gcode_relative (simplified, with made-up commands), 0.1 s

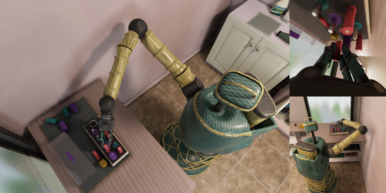R 685 -4 157, 23 70 -67, -95 31 0, 22. Base. Camera 571 294 1212, -14 -45 -88, -97 25 3

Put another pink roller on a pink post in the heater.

G91 G1 X0.7 Y-0.3 Z-6.1 A0.0 B0.0 C0.0 S14.1
